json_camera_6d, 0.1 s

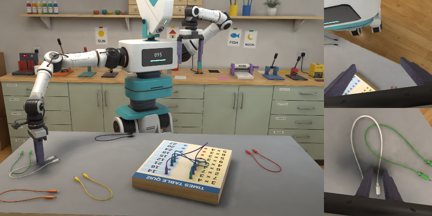R -557 241 1363, -1 95 30, -60 -24 76, 27. L 154 -264 1648, -1 95 30, 85 -15 51, 128. Base. Camera 660, 1 -95 -30
{"right": {"position": [-0.557, 0.241, 1.363], "rotation": [-0.796, 0.178, -0.578, -0.605, -0.245, 0.758], "gripper": 0.027}, "left": {"position": [0.154, -0.264, 1.648], "rotation": [-0.527, -0.263, 0.808, 0.850, -0.151, 0.505], "gripper": 0.128}, "base": [0.000, 0.000, 0.000]}

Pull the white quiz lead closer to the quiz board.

{"right": {"position": [-0.558, 0.244, 1.364], "rotation": [-0.794, 0.179, -0.581, -0.608, -0.244, 0.756], "gripper": 0.000}, "left": {"position": [0.154, -0.264, 1.648], "rotation": [-0.527, -0.263, 0.808, 0.850, -0.152, 0.505], "gripper": 0.128}, "base": [0.000, 0.000, 0.000]}
